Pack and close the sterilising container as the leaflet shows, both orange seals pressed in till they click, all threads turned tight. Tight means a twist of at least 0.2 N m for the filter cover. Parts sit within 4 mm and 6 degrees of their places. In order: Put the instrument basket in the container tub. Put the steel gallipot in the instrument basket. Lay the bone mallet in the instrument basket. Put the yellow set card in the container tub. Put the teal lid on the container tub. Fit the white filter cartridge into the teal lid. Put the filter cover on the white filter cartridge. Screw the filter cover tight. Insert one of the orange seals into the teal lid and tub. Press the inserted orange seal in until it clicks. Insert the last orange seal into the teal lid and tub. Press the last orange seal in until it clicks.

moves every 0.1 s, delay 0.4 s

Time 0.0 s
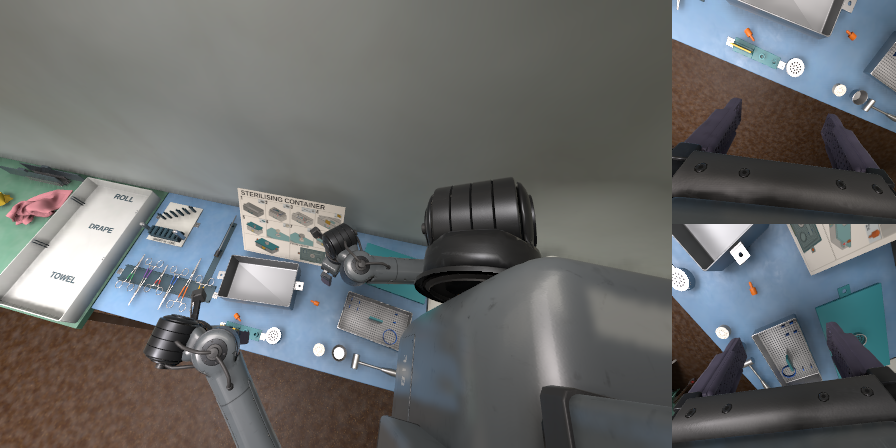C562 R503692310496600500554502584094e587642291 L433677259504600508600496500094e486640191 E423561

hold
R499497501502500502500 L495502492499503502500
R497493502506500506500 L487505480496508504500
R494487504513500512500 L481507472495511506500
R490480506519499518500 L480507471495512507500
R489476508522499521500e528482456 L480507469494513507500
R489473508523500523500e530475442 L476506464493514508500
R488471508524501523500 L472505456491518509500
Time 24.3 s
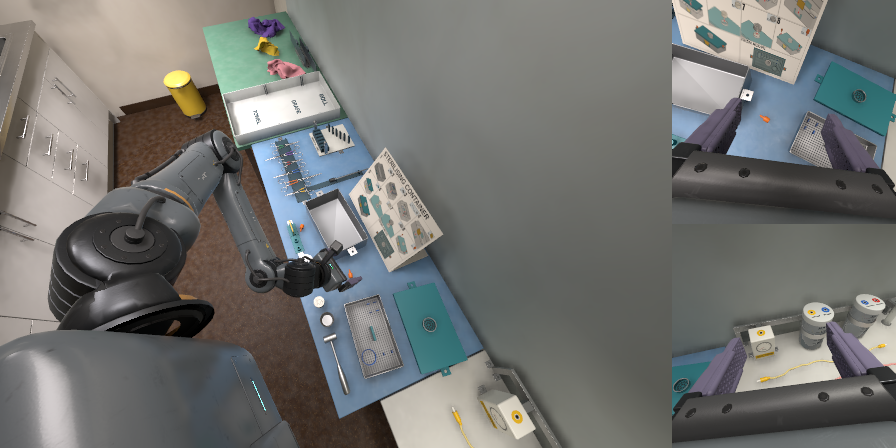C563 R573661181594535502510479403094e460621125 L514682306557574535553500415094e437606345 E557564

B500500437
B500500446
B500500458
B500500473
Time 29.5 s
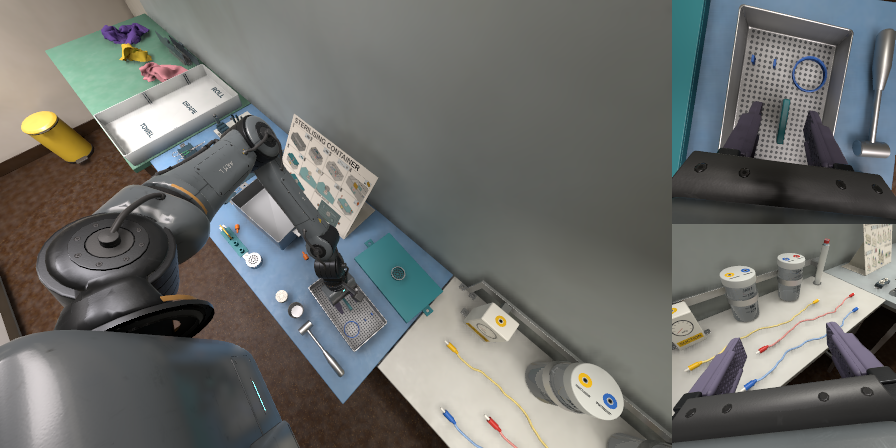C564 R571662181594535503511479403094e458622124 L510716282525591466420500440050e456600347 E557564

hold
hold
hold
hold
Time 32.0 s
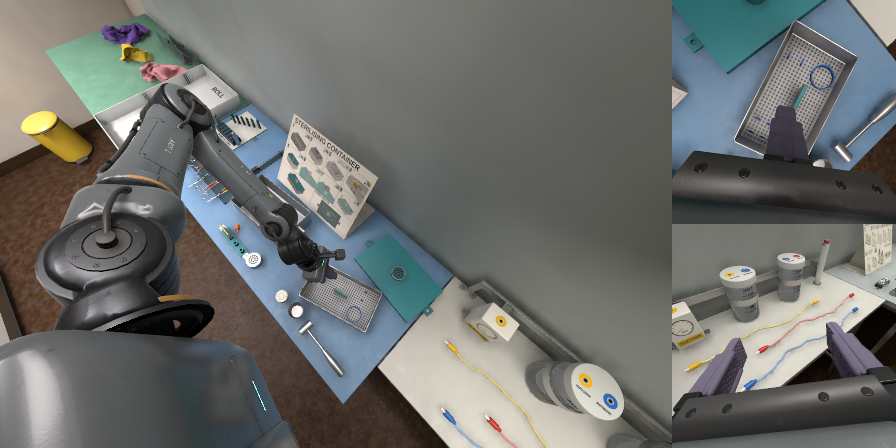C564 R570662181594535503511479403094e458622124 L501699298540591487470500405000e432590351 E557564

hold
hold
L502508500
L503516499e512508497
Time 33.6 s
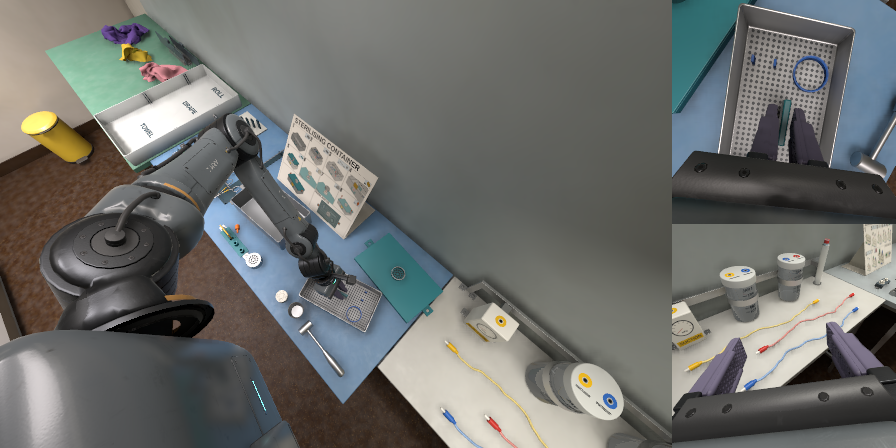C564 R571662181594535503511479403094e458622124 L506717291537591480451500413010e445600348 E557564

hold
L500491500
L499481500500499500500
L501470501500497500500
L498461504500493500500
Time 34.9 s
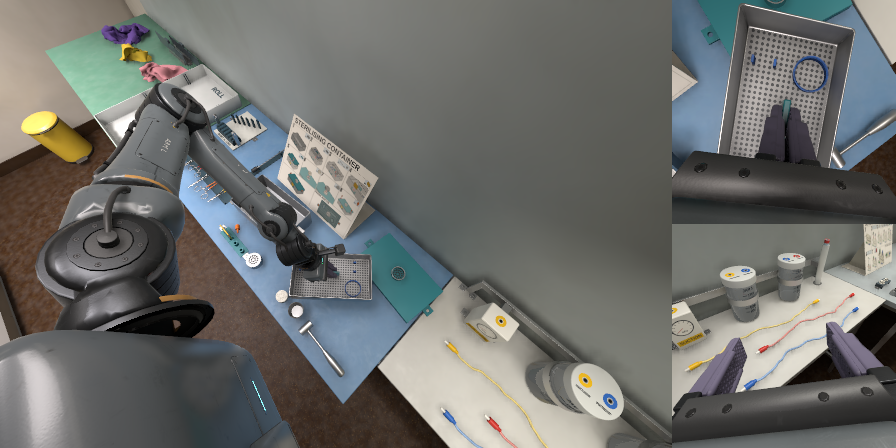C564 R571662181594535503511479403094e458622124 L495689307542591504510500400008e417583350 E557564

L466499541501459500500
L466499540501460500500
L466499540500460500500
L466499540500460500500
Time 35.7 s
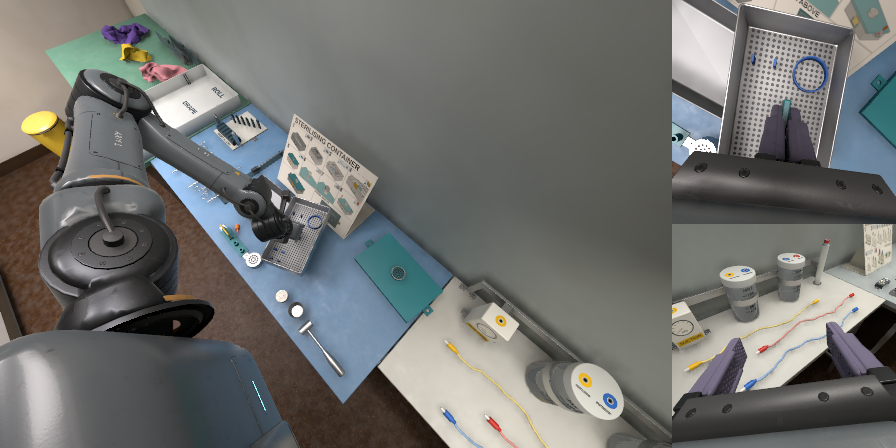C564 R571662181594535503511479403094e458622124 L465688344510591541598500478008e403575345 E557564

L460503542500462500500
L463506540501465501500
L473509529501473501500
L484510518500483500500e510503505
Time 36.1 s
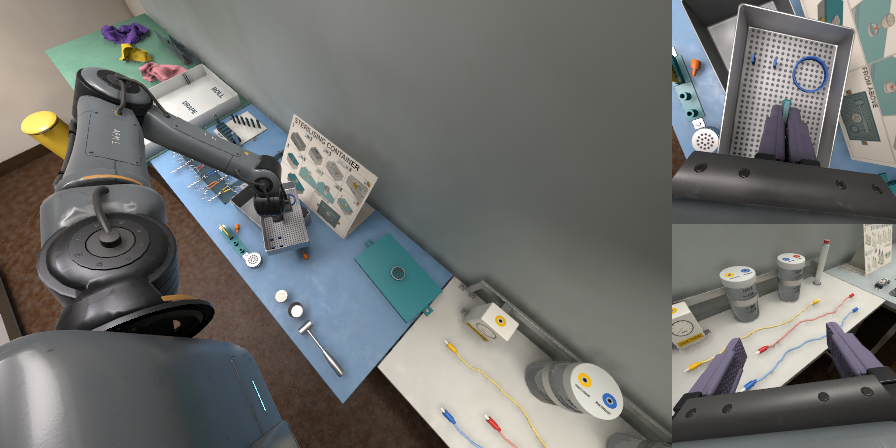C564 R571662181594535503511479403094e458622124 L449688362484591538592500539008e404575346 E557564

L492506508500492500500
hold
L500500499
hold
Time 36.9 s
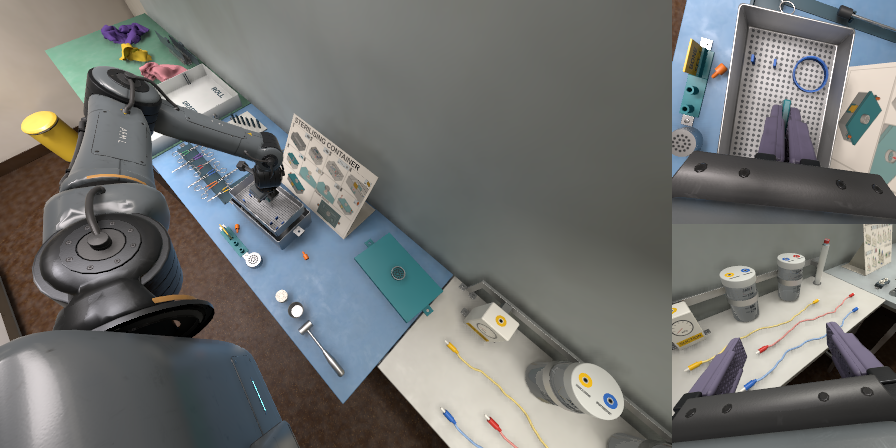C564 R571662181594535503511479403094e458622124 L436693376468591528566500575008e408575347 E557564

L501528501
L501534500
L500534499
L500529500
L500520500
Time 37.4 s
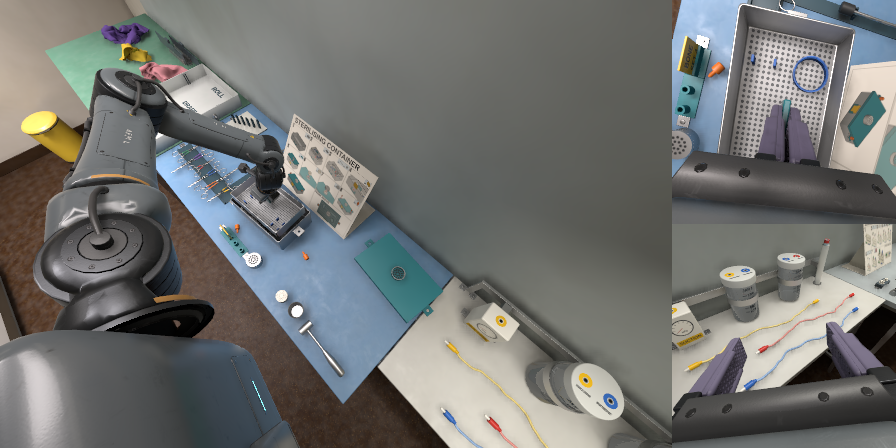C564 R571662181594535503511479403094e458622124 L436697376468591528566500575008e410577348 E557564

L500512500
L500506501
hold
hold
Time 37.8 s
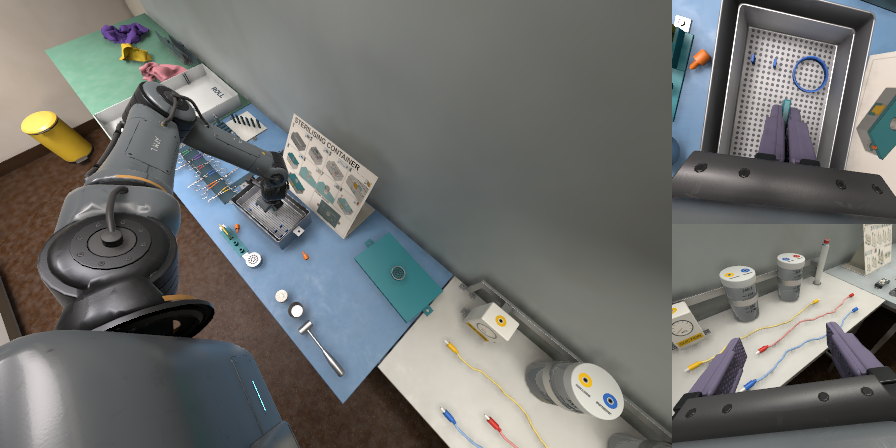C564 R571662181594535503511479403094e458622124 L436712376468591528566500575008e419585350 E557564

hold
L500500500500500500516
hold
hold
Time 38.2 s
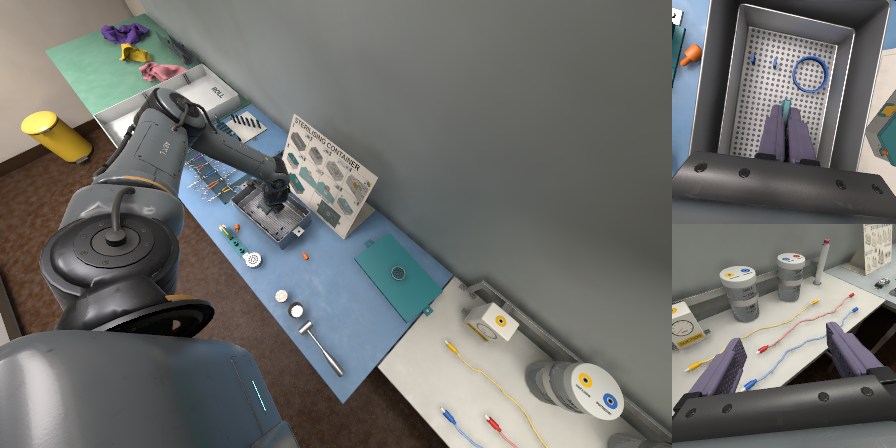C564 R571662181594535503511479403094e458622124 L436715376468591528566500575008e421587350 E557564

hold
hold
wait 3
L500495500
L500484500
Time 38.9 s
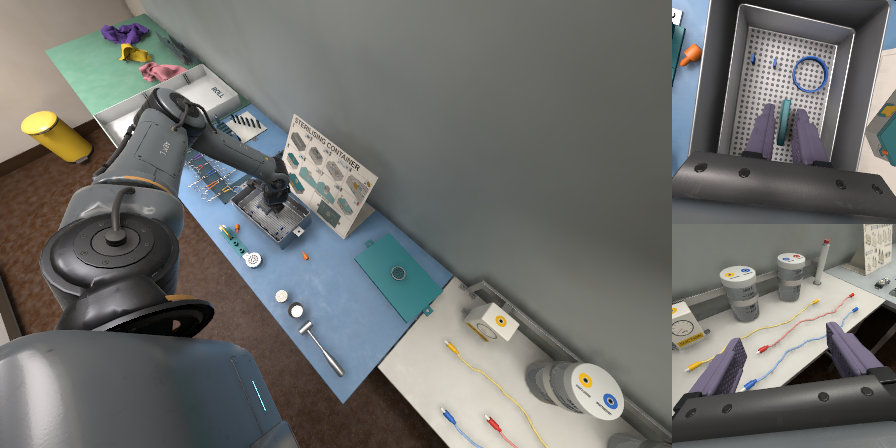C564 R571662181594535503511479403094e458622124 L436715376468591528566500575024e421587350 E557564

L502475493
L506469480498500498500
L512474463497500497540
L516484450496499496540
L519493441495499495540e500498500
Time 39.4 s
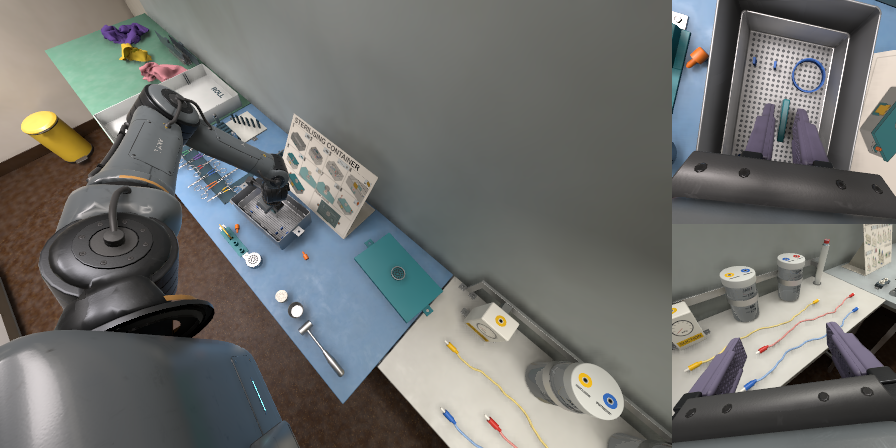C564 R570662181594535503511479403094e458622124 L436709375468591528566500575024e417583350 E557564

L519497439495499495540e505501502
L520499440495499494540e509505502
L520500439495498494539
L519501439495498494500
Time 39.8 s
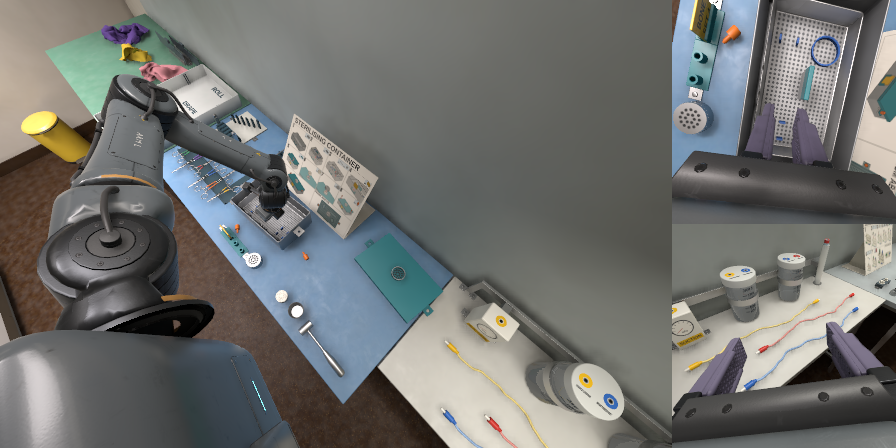C564 R571662181594535503511479403094e458622124 L443701354474594523566500575025e412579349 E557564

L520501439494499494500
L520501440494499494500
L520502440495499494500e527520503
L519507440495499494500e533525500
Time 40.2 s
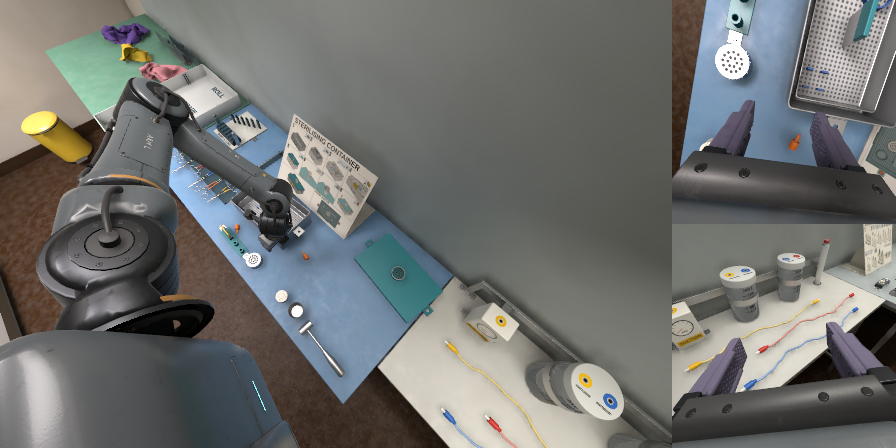C564 R571662181594535503511479403094e458622124 L451701328482597515564500577078e417583350 E557564

L519512441495499494500e535531495
L518520446495499494500e531534491
L515531454496499495500e526535487
L510535468497499496500e515529487
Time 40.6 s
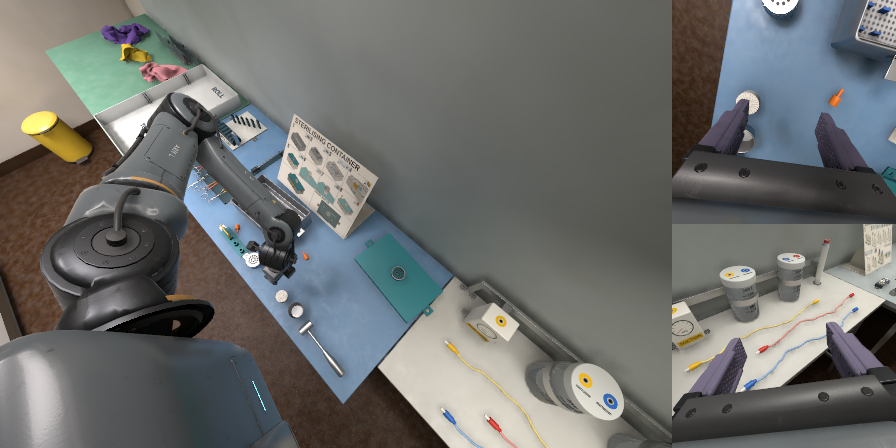C564 R571662181594535503511479403094e458622124 L459702301491599507563500578078e429593350 E557564

L506530484497500497500e505517491
L502520496498500498500e500507496
hold
hold
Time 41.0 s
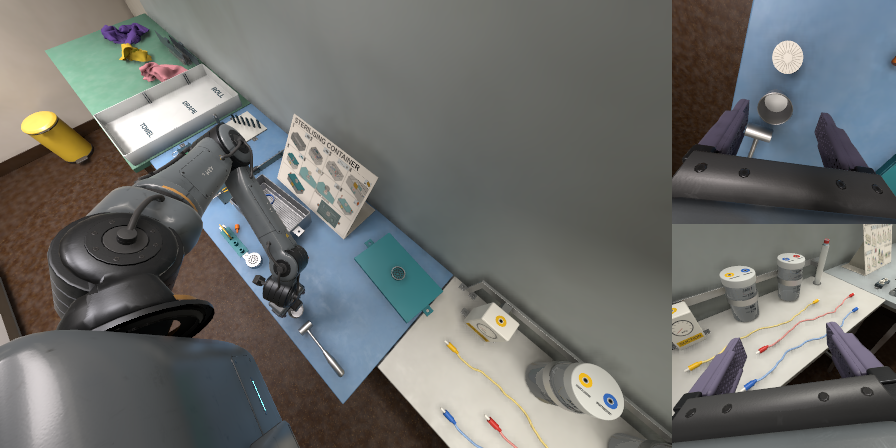C564 R571662181594535503511479403094e458622124 L466714281498600501562500579078e441608344 E557564

L500500501
hold
L500504501
L500511501
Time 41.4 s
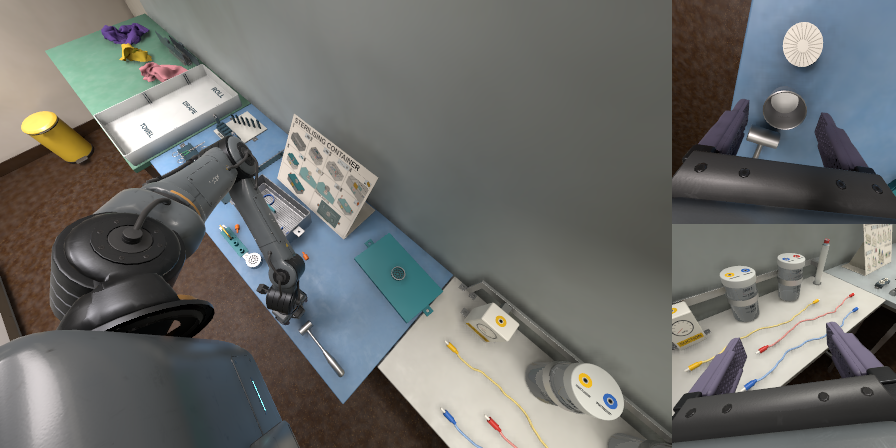C564 R571662181594535503511479403094e458622124 L466720279500600500562500579078e441610343 E557564

L500516501
L500515500
L500511500501500499460
L500506500501500500460
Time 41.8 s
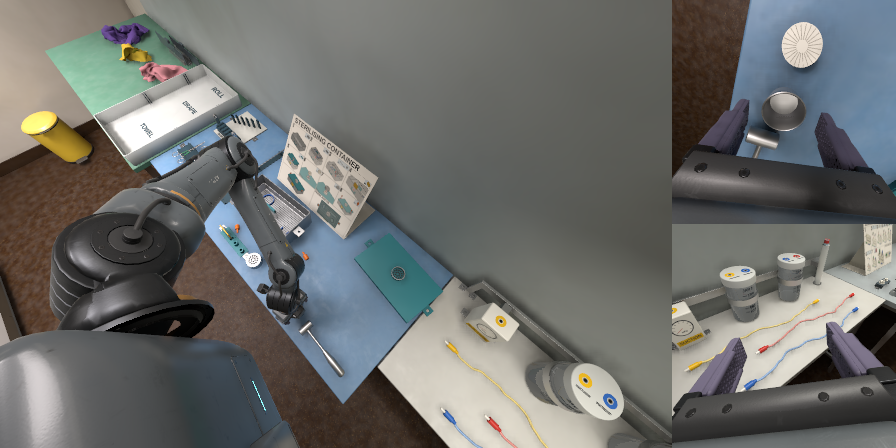C564 R571662181594535503511479403094e458622124 L466722280500600500562500579078e441610343 E557564

L500502500500500500460
hold
hold
L500500500500500500460
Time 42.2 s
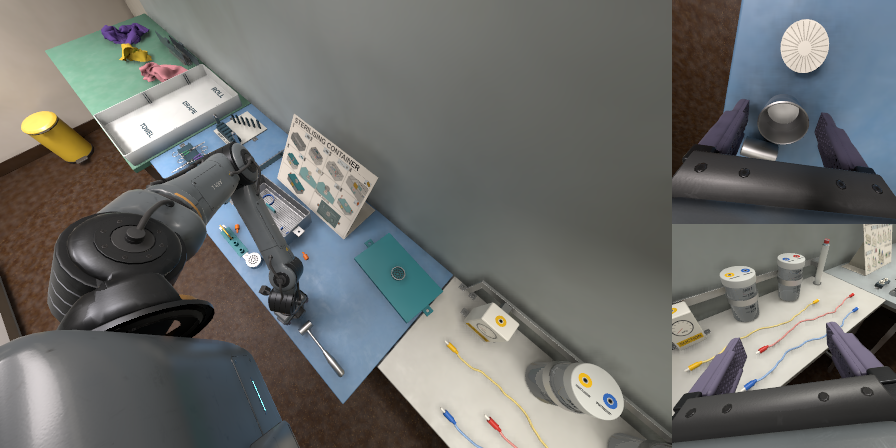C564 R571662181594535503511479403094e458622124 L466727280500600500562499579078e442613341 E557564

L500500500500500500460
L500500500500500500490
L500500500500500500490
L500500500500500500490
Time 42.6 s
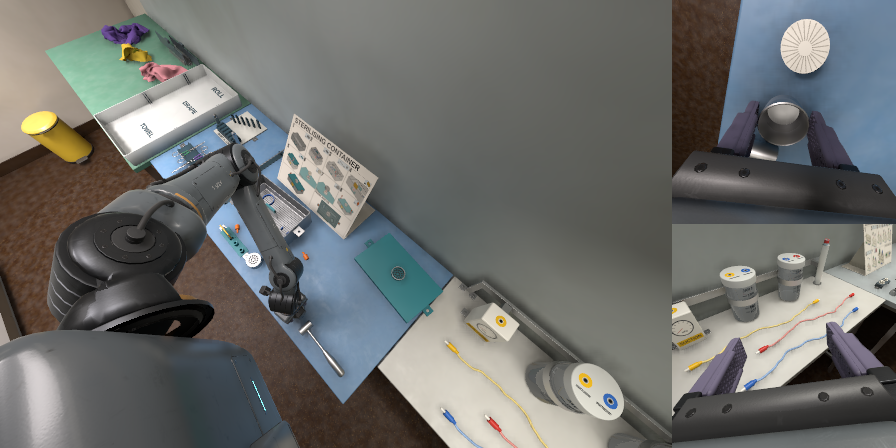C564 R571662181594535503511479403094e458622124 L466727280500600500562500579053e442613341 E557564

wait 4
L500492500
L500482500
L500472501
L499464503e494482510
L495458514e486472514
L491457528
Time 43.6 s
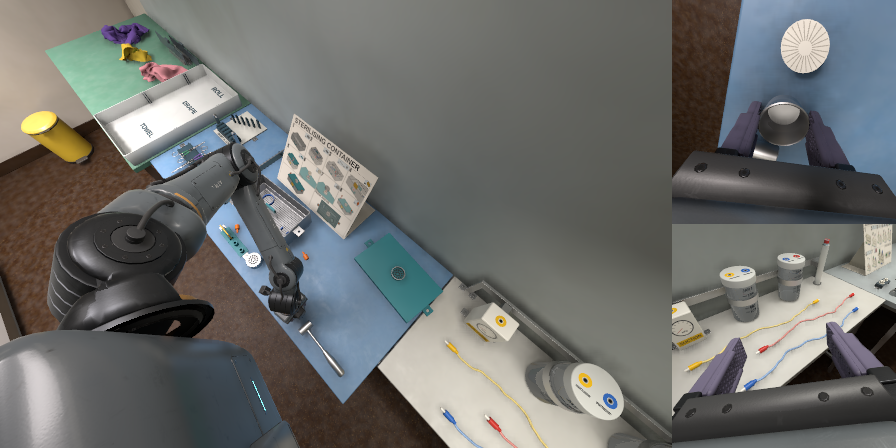C564 R571662181594535503511479403094e458622124 L466726280500600500562500579052e442612342 E557564

L485465541
L482476550500501501500
L481487556500505500500
L481494557500510500500
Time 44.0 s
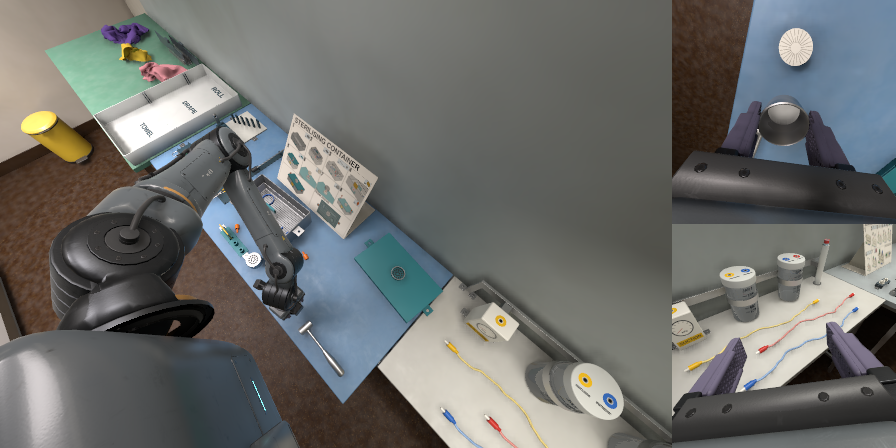C564 R571662181594535503511479403094e458622124 L465708284501600500562499579052e433599348 E557564

L480498558500518500500
L481499558500525500500
L480499558500529500500
L480500558501532500500
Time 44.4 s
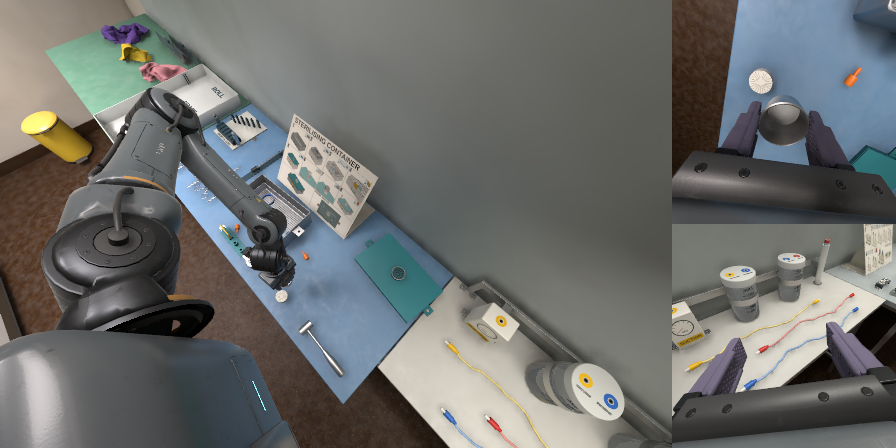C564 R571662181594535503511479403094e458622124 L459699303500600500564500577052e415584349 E557564

L480500558501534500500
L481500557500535500500
L481500557500535500500
L480500558501535500500
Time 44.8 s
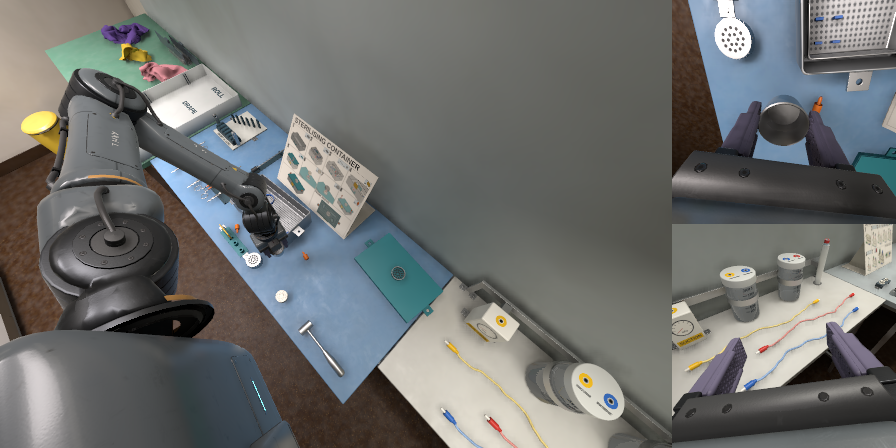C564 R571662181594535503511479403094e458622124 L449698332500600500589500545052e398572343 E557564

L480501558501534500500
L481502557501533500500
L481504556500531500500
L482508553500528501500
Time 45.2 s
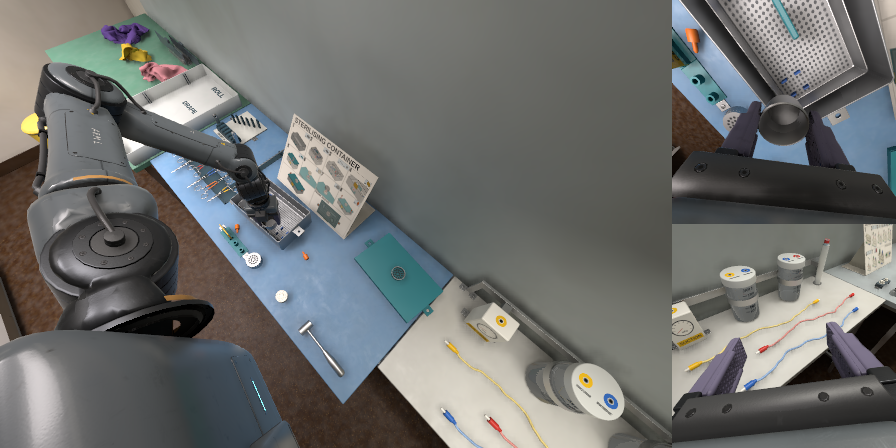C564 R571662181594535503511479403094e458622124 L441698358500600500600500494052e396570342 E557564

L486515542501521500500e524515512
L491522527501514500500
L496527513501507500500
L498530503
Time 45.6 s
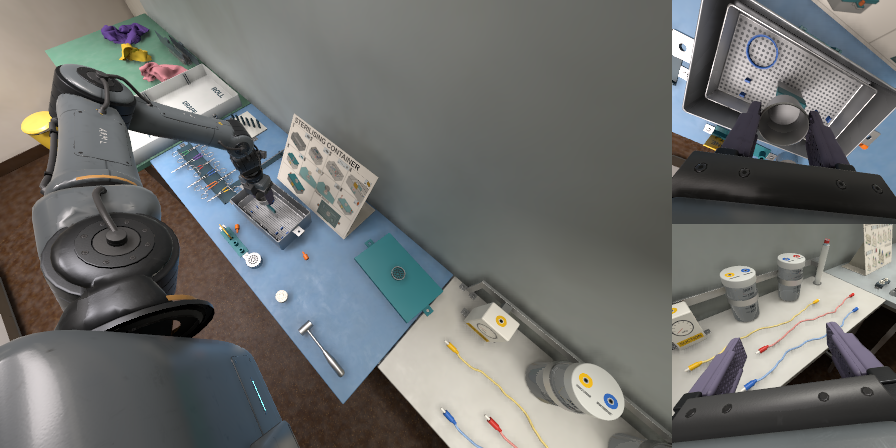C564 R570662181594535503511479403094e458622124 L432700383500600499586500448052e403575345 E557564

L500527499
L500522500
L500512500
hold
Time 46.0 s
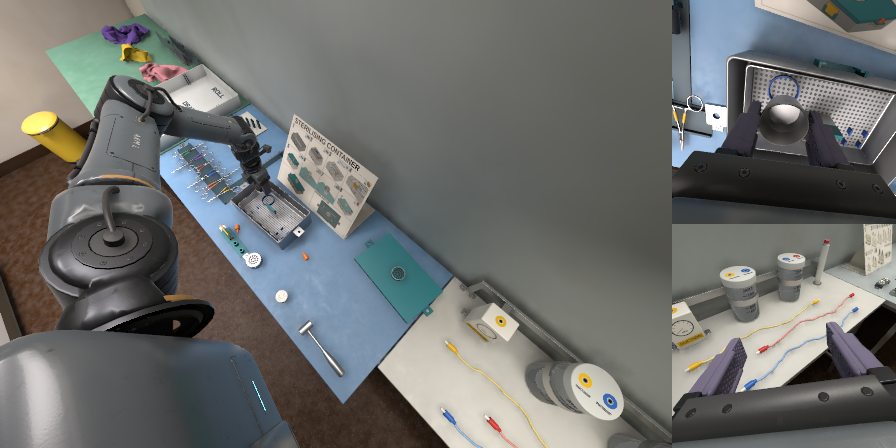C564 R571662181594535503511479403094e458622124 L429708393500600500575500434052e411581348 E557564

hold
L500500501500501500500
hold
hold
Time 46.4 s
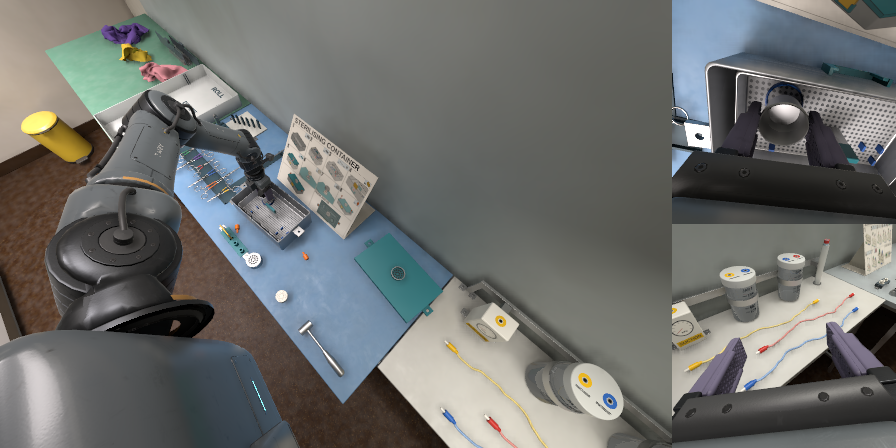C564 R571662181594535503511479403094e458622124 L429718393500600500575500434052e416587348 E557564

L500504500
L501510500
L501513500
L501512500
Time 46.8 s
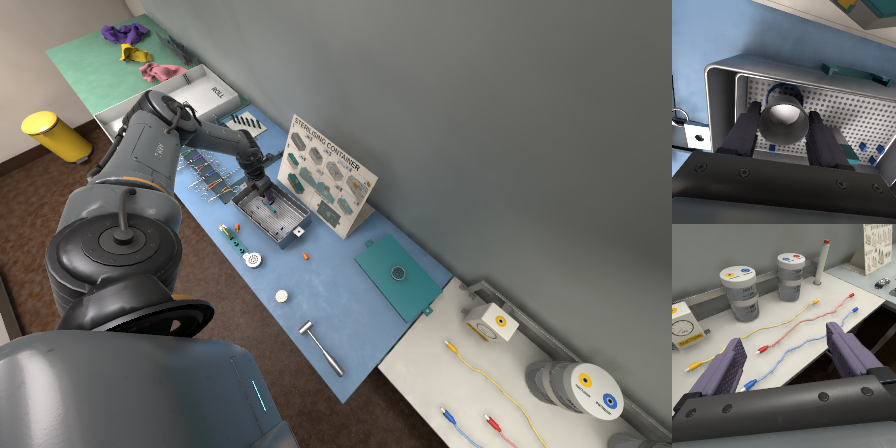C564 R571662181594535503511479403094e458622124 L429718393500600500574500433052e417587348 E557564

L500511500
L500509500
L500505500
hold
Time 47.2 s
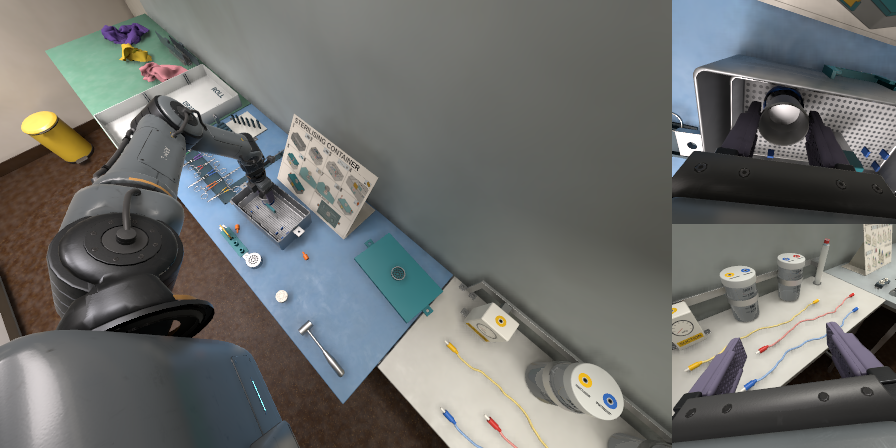C564 R571662181594535503511479403094e458622124 L430721393500600500575500433052e419590348 E557564

hold
L500501500500499501510
hold
L500501500500500500500
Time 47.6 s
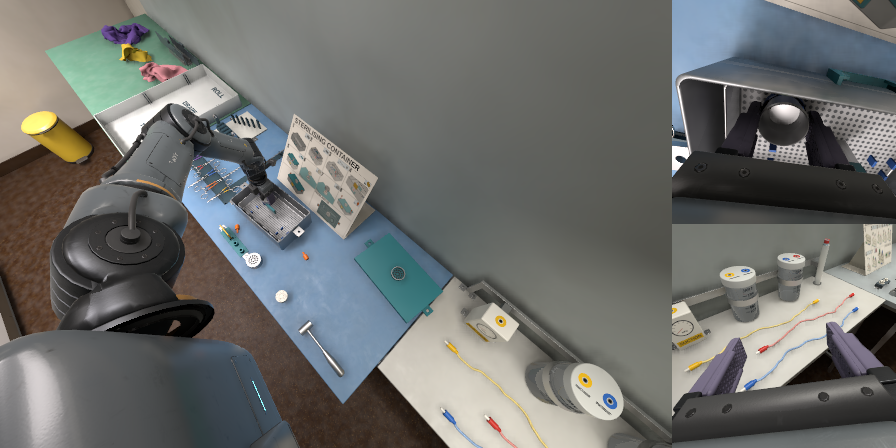C564 R571662181594535503511479403094e458622124 L430725393500600500574500433052e421594348 E557564

hold
hold
hold
L500494500
L500484500
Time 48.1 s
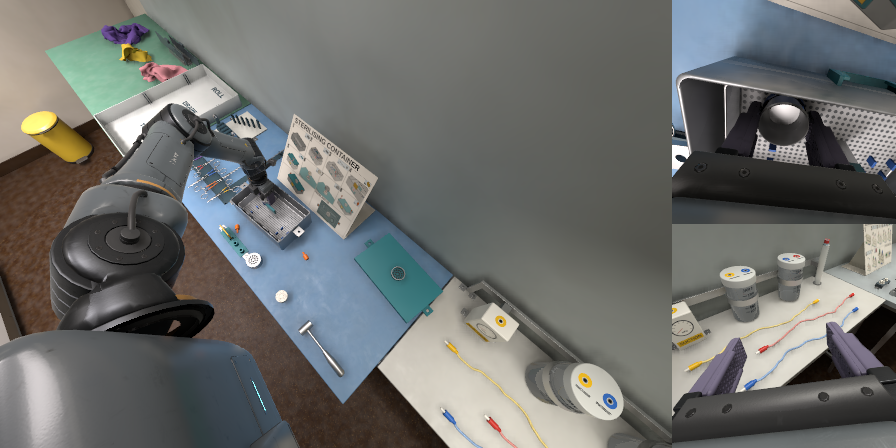C564 R571662181594535503511479403094e458622124 L430725393500600500575500434062e421594348 E557564

L499472501
L499463501
L504461491499504500500
L511466475499511500500
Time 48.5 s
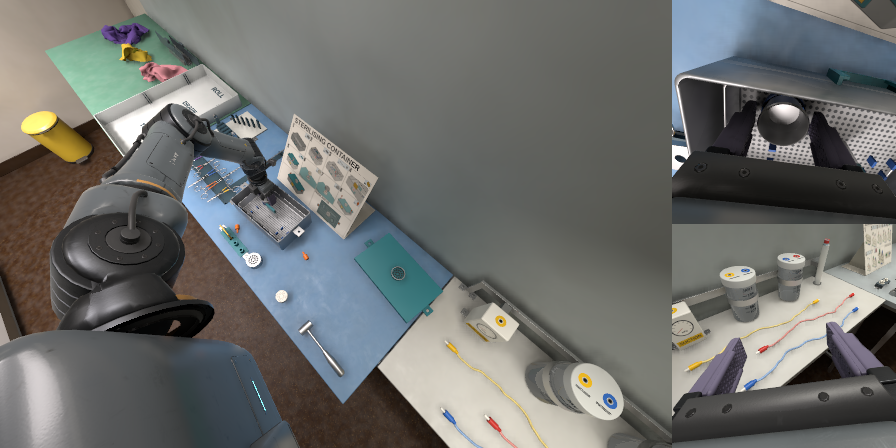C564 R571662181594535503511479403094e458622124 L430725393500600500575500434062e421593348 E557564

L517476459499517500483
L521486449500521500500
L524493445500524500500
L524497443499526500500
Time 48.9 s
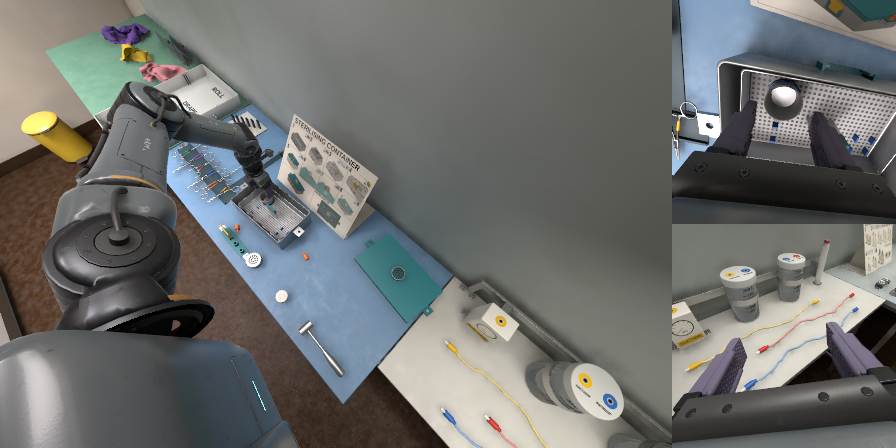C564 R571662181594535503511479403094e458622124 L431708390500600500572500430062e408578347 E557564

L524499443499527500500
L523500444499527500500
L524501444500528500500
L524501444500528500500
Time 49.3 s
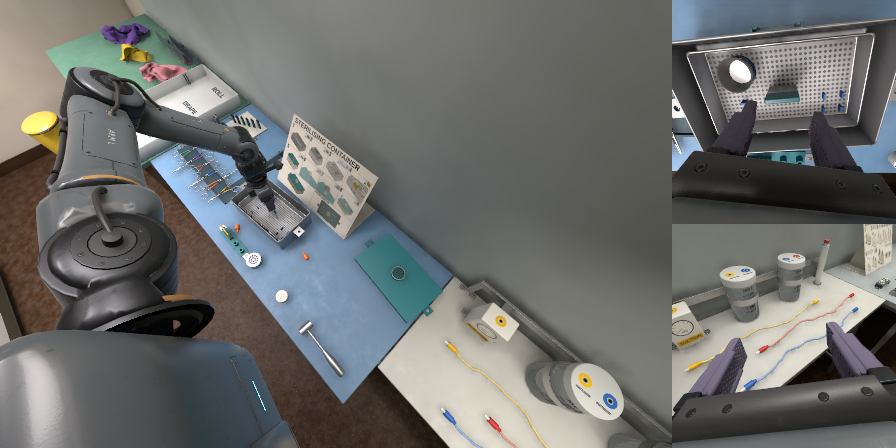C564 R571662181594535503511479403094e458622124 L439702371500600501549501413057e401574344 E557564

L524500443499528500500
L524500443499528500500e522514509
L524500444500528500500e530516511
L525500445500527500500e536520511
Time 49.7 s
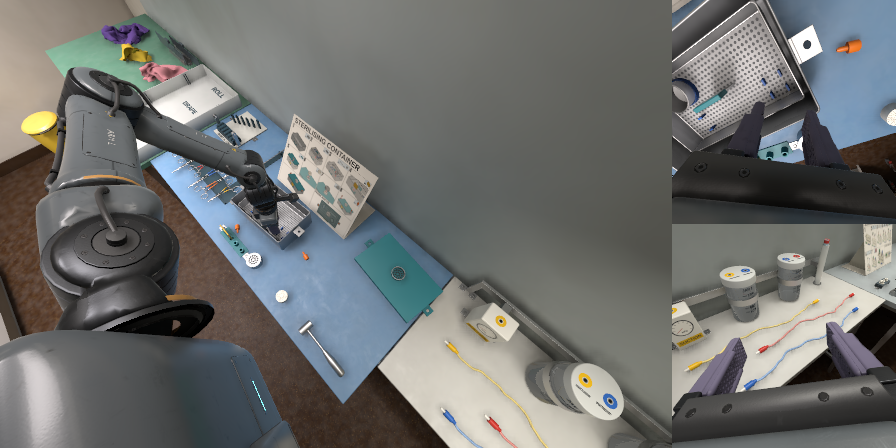C564 R571662181594535503511479403094e458622124 L450702343499600501504501400045e403575345 E557564

L523501444499526500500e542524509
L523501443499525500500e550527507
L524500444500522500500
L524500443500519500500
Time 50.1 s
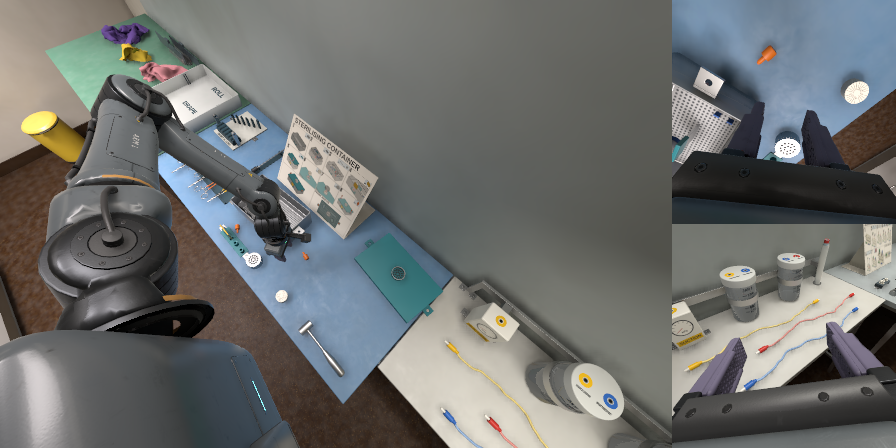C564 R571662181594535503511479403094e458622124 L460702318500600501462501408045e415583349 E557564

L524501443500514500500
L524503444500507500500
L524507445
L523513445
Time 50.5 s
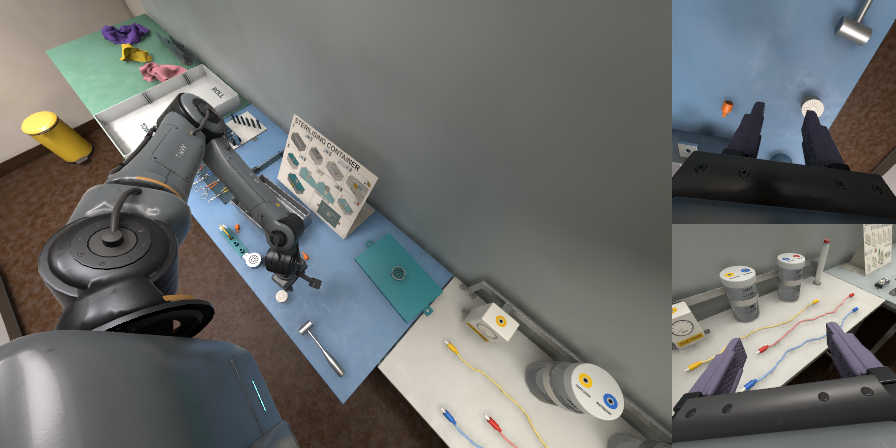C564 R571662181594535503511479403094e458622124 L469702296500600501434500425045e433592350 E557564

L520523450e546534459
L517533459e529529464
L511536473e513522473
L505530487e502513486
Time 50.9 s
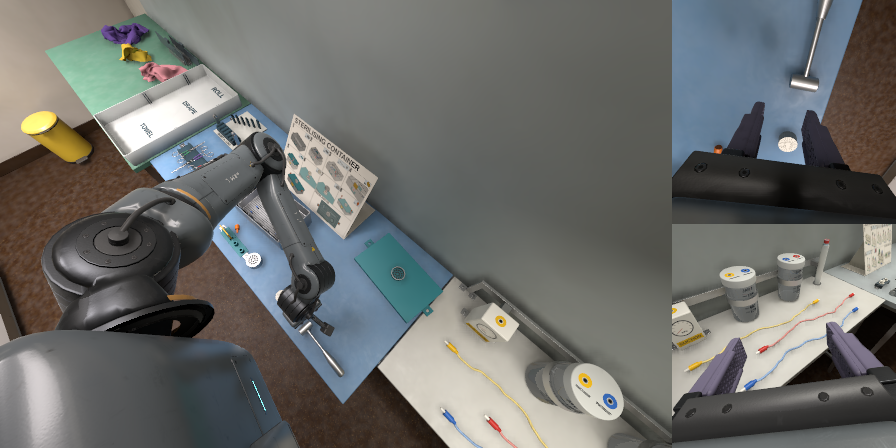C564 R571662181594535503511479403094e458622124 L480704268500600501425501434045e468613336 E557564

L502520496e498507495
Le498502500
L500501500
hold
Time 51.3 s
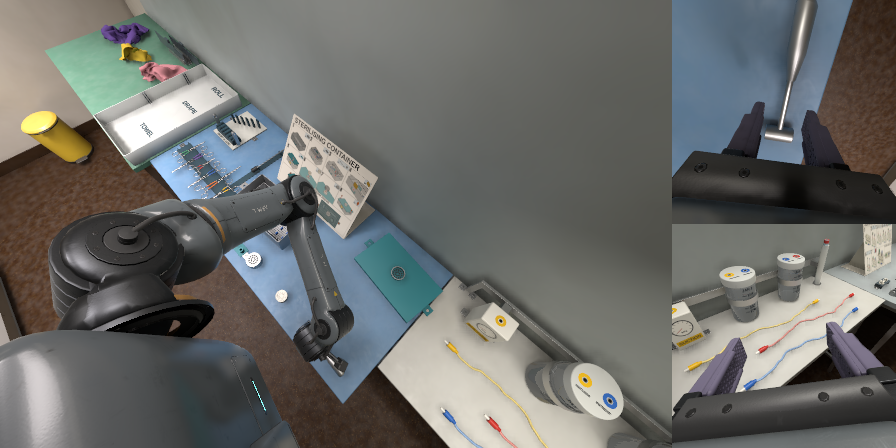C564 R571662181594535503511479403094e458622124 L487718253500600501425500434045e476623323 E557564

hold
L500509500499500500500
L500517500
L499518500
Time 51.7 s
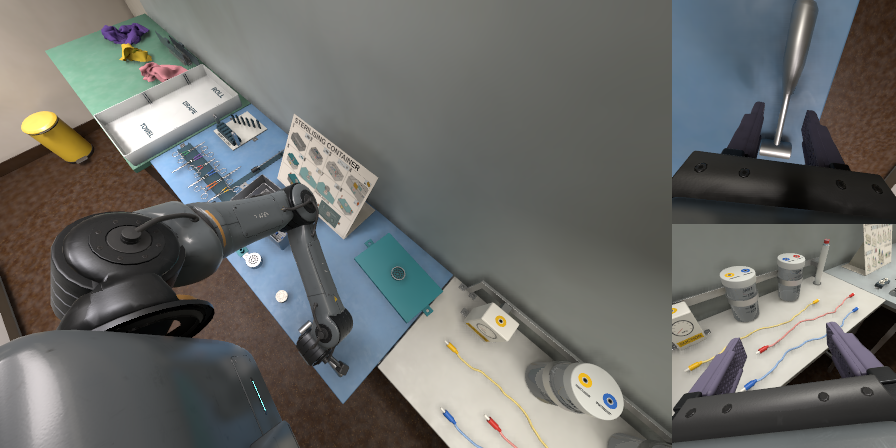C564 R571662181594535503511479403094e458622124 L487722252500600501425500434045e476624322 E557564

L500515499500501500460
L500510500500501500460
L500504500499500500460
L500501500
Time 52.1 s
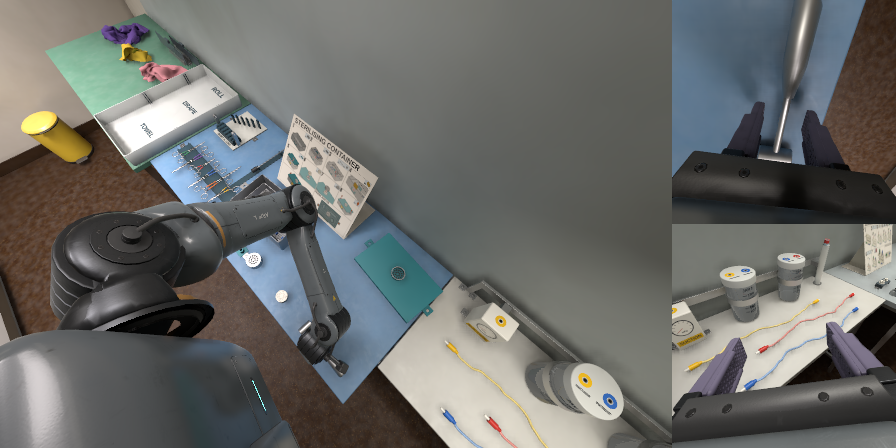C564 R570662181594535503511479403094e458622124 L487727252500600500425500434045e475625321 E557564

hold
L500500500500500500465
hold
L500500500
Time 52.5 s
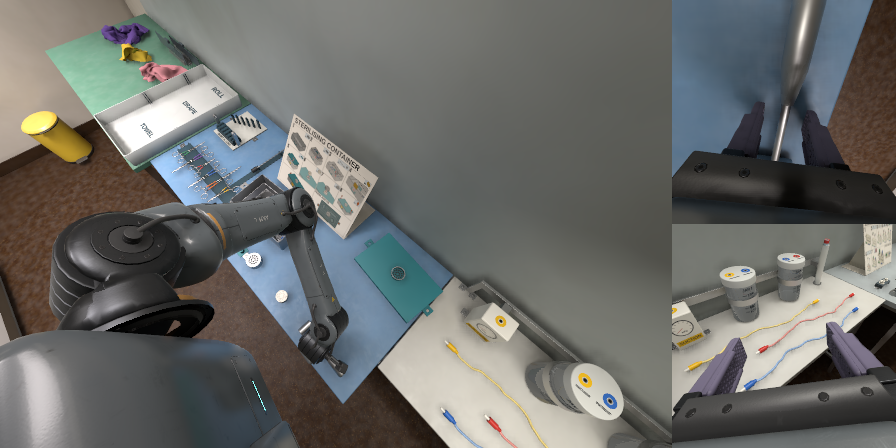C564 R571662181594535503511479403094e458622124 L487730252500600499424499435043e475626321 E557564

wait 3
L500491500
L500480501
L501468501500496499500
L499460504501491500500
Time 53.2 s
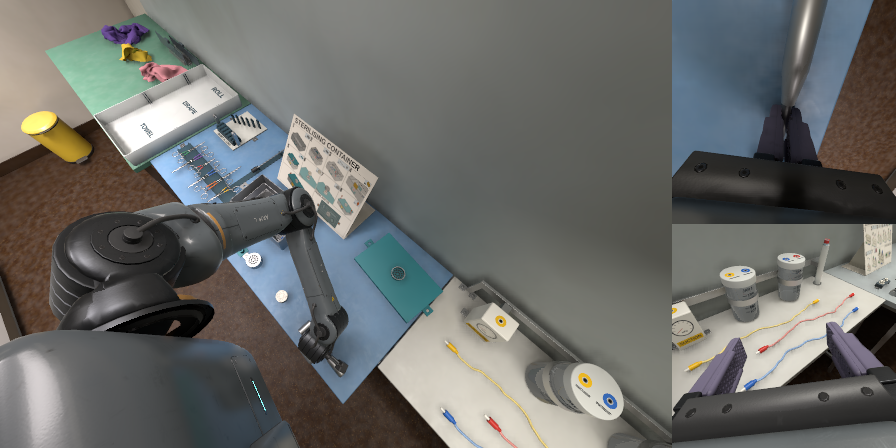C564 R571662181594535503511479403094e458622124 L487730252500600499424499435009e475626321 E557564

L492455516500480500500
L485456530500469500500
L478466545500462500500
L476479551500459500500
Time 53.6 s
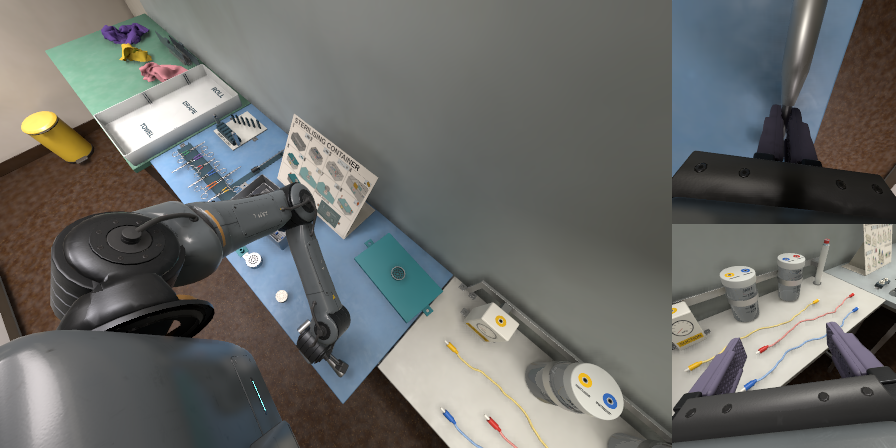C564 R571662181594535503511479403094e458622124 L487722252500600499426500433009e475624323 E557564

L474489552500459501500
L475494551500459501500
L476497550500458500500
L476499550501458500500
